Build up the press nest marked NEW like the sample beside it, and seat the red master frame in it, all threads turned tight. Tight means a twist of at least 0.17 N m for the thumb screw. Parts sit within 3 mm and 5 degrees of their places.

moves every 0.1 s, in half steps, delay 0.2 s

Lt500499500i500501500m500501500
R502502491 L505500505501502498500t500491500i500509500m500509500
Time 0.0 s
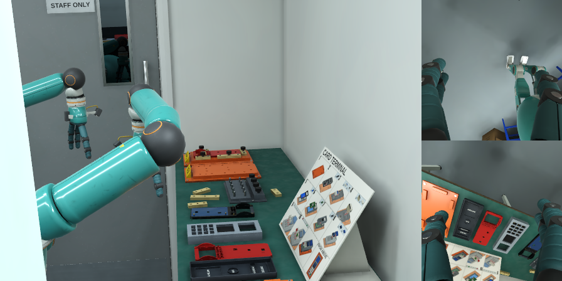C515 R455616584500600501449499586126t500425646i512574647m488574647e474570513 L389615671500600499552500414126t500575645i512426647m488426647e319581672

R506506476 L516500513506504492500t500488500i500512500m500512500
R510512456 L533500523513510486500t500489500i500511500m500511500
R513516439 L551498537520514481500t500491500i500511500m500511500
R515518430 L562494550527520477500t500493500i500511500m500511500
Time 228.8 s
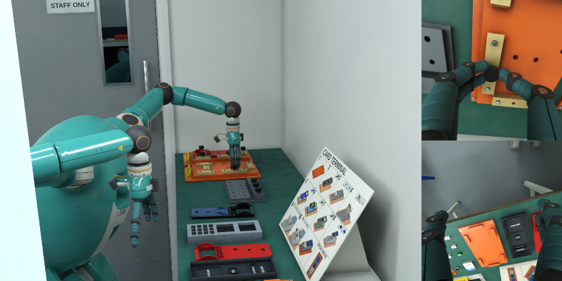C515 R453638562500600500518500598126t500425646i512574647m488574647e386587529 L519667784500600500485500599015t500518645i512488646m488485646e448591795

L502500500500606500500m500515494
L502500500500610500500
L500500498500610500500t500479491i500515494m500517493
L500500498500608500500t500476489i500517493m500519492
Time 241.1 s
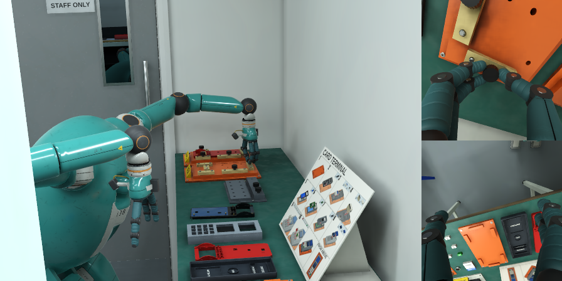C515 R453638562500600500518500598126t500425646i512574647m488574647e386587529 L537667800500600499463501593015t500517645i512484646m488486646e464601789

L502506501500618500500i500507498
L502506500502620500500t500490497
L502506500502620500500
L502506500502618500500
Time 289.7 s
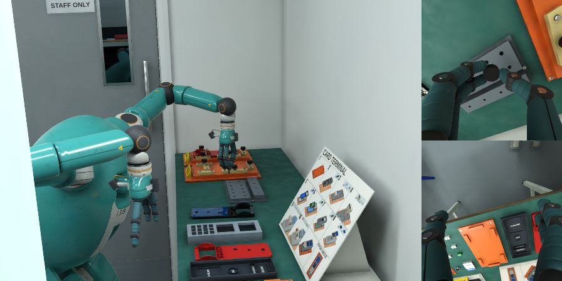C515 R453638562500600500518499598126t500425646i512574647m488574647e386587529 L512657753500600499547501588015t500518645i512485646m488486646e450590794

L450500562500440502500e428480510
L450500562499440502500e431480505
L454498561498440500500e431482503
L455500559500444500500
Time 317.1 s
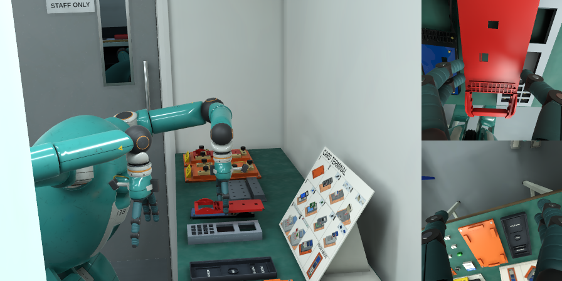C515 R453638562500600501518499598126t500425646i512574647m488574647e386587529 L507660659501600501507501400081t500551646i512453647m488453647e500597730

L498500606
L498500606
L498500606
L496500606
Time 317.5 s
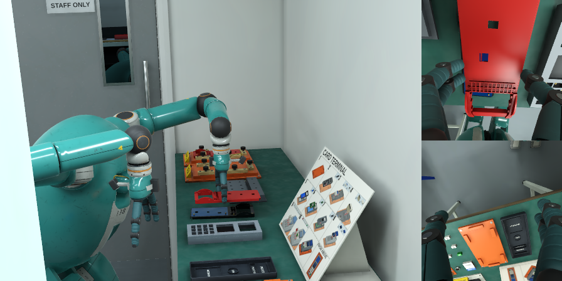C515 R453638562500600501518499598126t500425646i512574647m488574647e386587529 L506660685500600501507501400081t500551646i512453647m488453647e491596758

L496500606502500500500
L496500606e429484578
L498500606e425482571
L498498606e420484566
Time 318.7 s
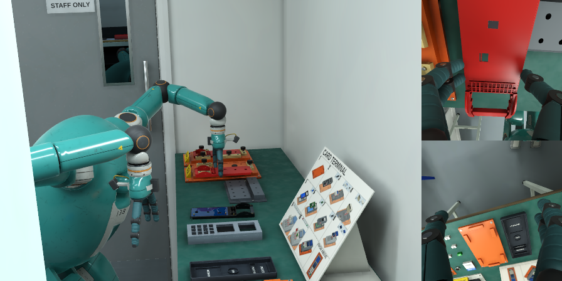C515 R453638562500600500518499598126t500425646i512574647m488574647e386587529 L503660755500600501508501400081t500551646i512453647m488453647e443588796

L496500606
L498498604e462496506
L498498604e470502505
L498500596
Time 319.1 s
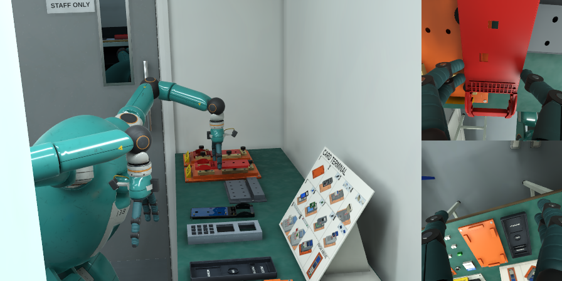C515 R453638562500600500518499598126t500425646i512574647m488574647e386587529 L502660775500600501508501400081t500551646i512453647m488453647e435585797

L498500581
L498504558
L498510533
L498512515
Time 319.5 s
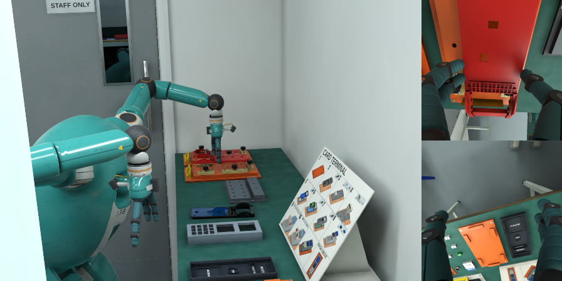C515 R453638562500600500518500598126t500425646i512574647m488574647e386587529 L502660795500600500508500400081t500551646i512453647m488453647e429585798

L501506506502500500500
hold
hold
hold
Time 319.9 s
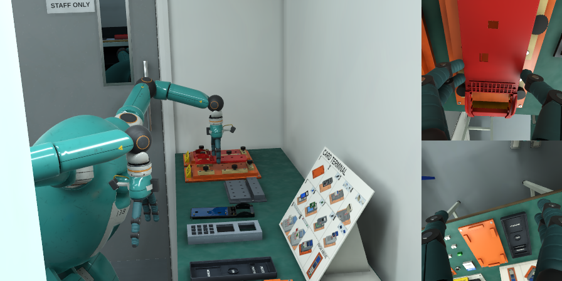C515 R453638562500600500518500598126t500425646i512574647m488574647e386587529 L502662798500600501508501400081t500551646i512453647m488453647e430585798

L500502498
L500504498500498500500
L500506500
L500508500
L500512500
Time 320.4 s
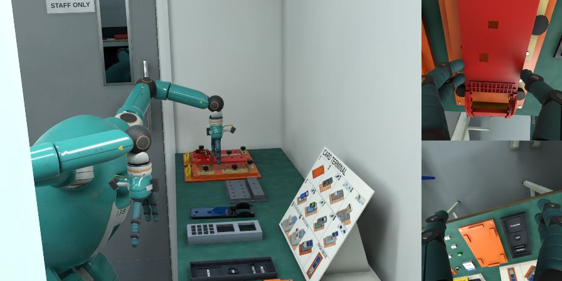C515 R453638562500600500518500598126t500425646i512574647m488574647e386587529 L502663797500600501509501400081t500551646i512453647m488453647e430585798

L500514500
L500518500
L500520500
L500518500
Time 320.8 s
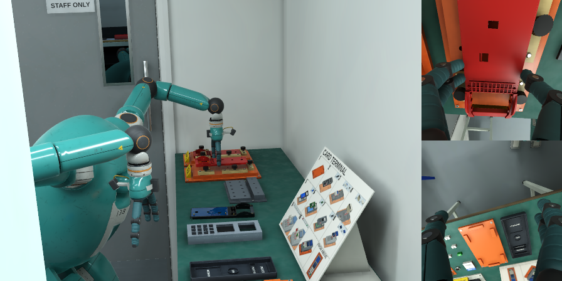C515 R453638562500600500518500598126t500425646i512574647m488574647e386587529 L502666797500600501509501400081t500551646i512453647m488453647e431585798

L500516500
L500516500
L500516500
L500514500
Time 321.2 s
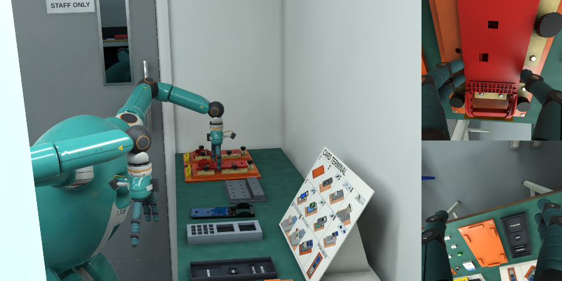C515 R453638562500600500518500598126t500425646i512574647m488574647e386587529 L502669797500600501509501400081t500551646i512453647m488453647e432585798

L500512500
hold
L500502500
hold
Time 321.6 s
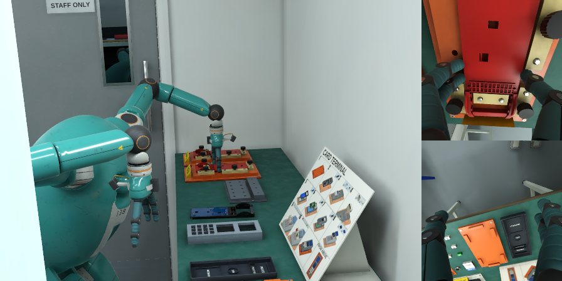C515 R453638562500600500518500598126t500425646i512574647m488574647e386587529 L502672797500600501509501400081t500551646i512453647m488453647e433586798

hold
L500500498t500494500i500505500m500505500
Lt500501500i500501500m500500501
L500498498t500502500i500498500m500498500
L500494498t500503500i500497500m500497500
L500480498t500503500i500496500m500496500
L502462500t500505500i500493500m500493500
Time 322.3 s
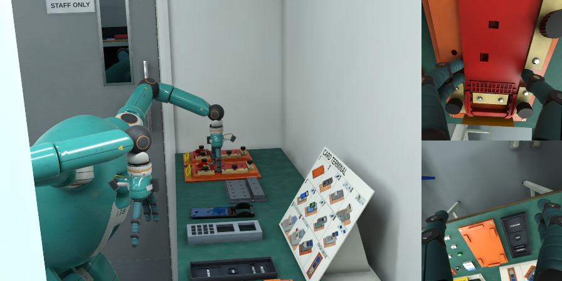C515 R453638562500600500518500598126t500425646i512574647m488574647e386587529 L502672797500600501509501400085t500553645i512452647m488451647e432586798

L508436498t500503500
L519416493498500500500i500496500m500496500
L537412484m500499500
L552418476
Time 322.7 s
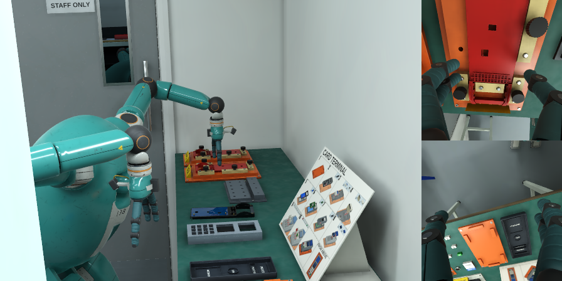C515 R453638562500600500518500598126t500425646i512574647m488574647e386587529 L503661797501600501509501400095t500557646i512445647m488445647e431585798

L552430476
L545442480
L532460488498500500500
L519476493
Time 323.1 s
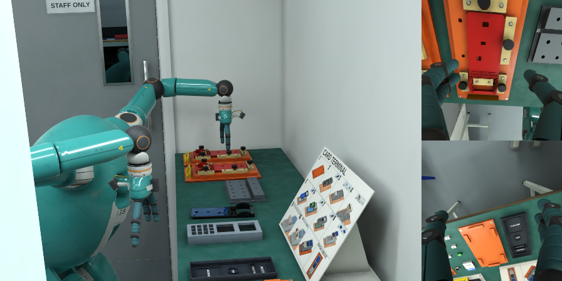C515 R453638562500600500518500598126t500425646i512574647m488574647e386587529 L513644792500600500509500400095t500557646i512445647m488444647e438586797

L509488496
hold
hold
hold
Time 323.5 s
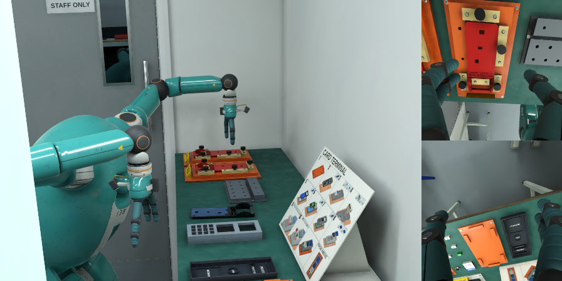C515 R453638562500600500518500598126t500425646i512574647m488574647e386587529 L517639790500600500509500400095t500557646i512445647m488444647e443587796

hold
hold
hold
hold
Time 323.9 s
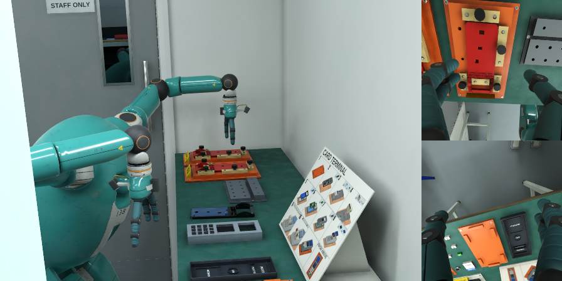C515 R453638562500600500518500598126t500425646i512574647m488574647e386587529 L517639790500600500509500400095t500557646i512445647m488444647e443587796

hold
hold
hold
hold
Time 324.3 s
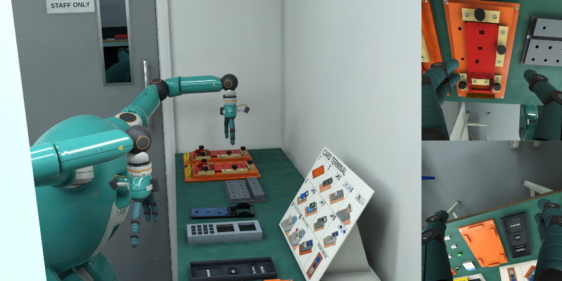C515 R453638562500600500518500598126t500425646i512574647m488574647e386587529 L517640790500600500509500400095t500557646i512445647m488444647e443587796

done
